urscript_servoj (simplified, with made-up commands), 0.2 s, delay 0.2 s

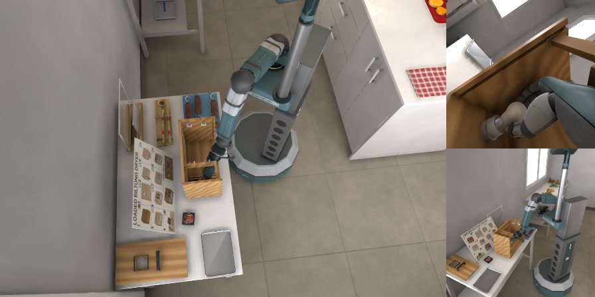R joints -85 66 97 -51 -14, 112 662 867, 19 50 -84, -12 87 49, 45, tips 15 17 125, 21 77 125, 4 76 125. Torso joints 736. Base. Camera -190 1060 2426, 18 -36 -92, -89 -46 1
servoj([-1.4826, 1.1597, 1.6955, -0.8939, -0.2481])
rq_move(136)
set_thumb([0.015, 0.017, 0.125])
set_index([0.021, 0.077, 0.125])
set_middle([0.004, 0.076, 0.125])
set_torso([0.736])
set_base([0.000, 0.000, 0.0000])

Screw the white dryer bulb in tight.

servoj([-1.5153, 1.2920, 1.6687, -1.2432, -0.7816])
rq_move(138)
set_index([0.021, 0.076, 0.125])
set_base([0.000, 0.000, 0.0002])
